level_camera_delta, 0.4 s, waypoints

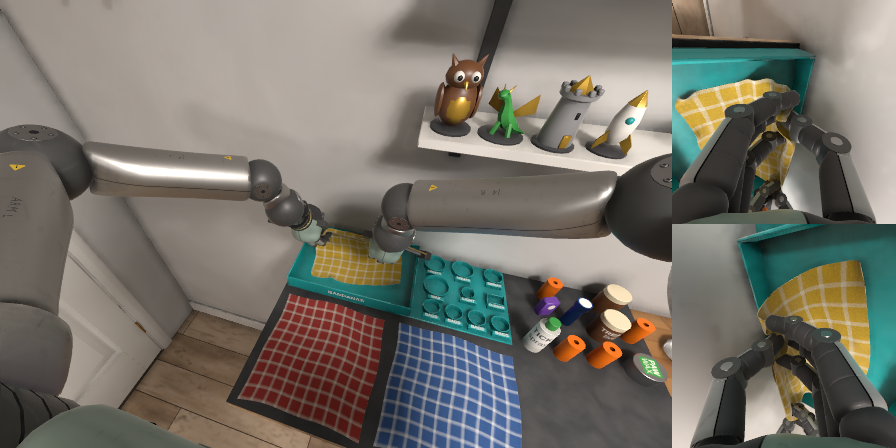R 125 565 501, 9 82 56, -31 56 -77, 0, tips 0 -9 145, 23 -8 143, 0 7 149, -23 -4 144. L -42 564 555, 26 82 51, 20 -56 80, 0, tips 0 5 145, 23 6 143, 0 -11 150, -23 4 144. Base. Camera 651, 0 69 72, 100 0 0

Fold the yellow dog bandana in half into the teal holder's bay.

R502508509499500500500t500515492i500500500m500485494r500498499 L502508509500500500500t500484492i500500500m500518493r500502499 B500500500
